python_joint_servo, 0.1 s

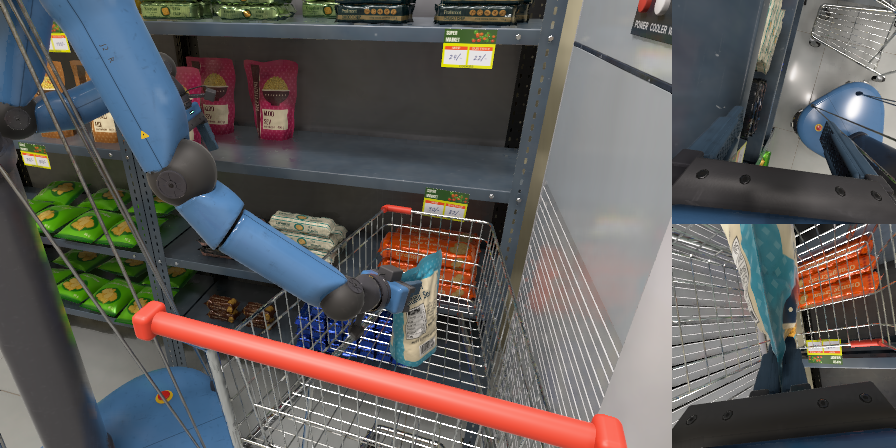R joints 30 11 42 97 -44 -122, 571 -324 784, 89 27 -36, -30 95 -1, 6. L joints 15 -30 136 12 -91 125, 308 231 942, 30 -13 -94, -65 -75 -11, 94. Torso joints 769. Camera 67 -927 1323, 42 78 -46, 88 -48 0
right.servo_j([0.527, 0.192, 0.740, 1.695, -0.762, -2.123])
right.gripper.move(0.006)
left.servo_j([0.266, -0.520, 2.376, 0.204, -1.588, 2.180])
left.gripper.move(0.094)
torso.move(0.769)

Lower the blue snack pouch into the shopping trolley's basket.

right.servo_j([0.526, 0.195, 0.737, 1.687, -0.761, -2.112])
right.gripper.move(0.005)
